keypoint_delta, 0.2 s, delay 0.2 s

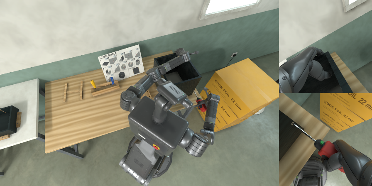R 503 1222 578, -64 76 -9, 70 63 33, 0, tips 18 38 119, 20 51 121, 5 31 98, -10 35 107, -25 45 97. L 374 1009 1003, 17 93 31, 22 27 -94, 48, tips 15 -16 124, 21 -78 125, 4 -79 125, -12 -78 122, -27 -80 109. Base. Camera 2033, -1 86 51, 100 2 0

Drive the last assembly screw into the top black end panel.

R497499509499497494498498494t501531486i499483492m501492485r500498498l505491494 L507501493497497513506505486t500499500i499529493m500500500r500500500l500500500 B500500500
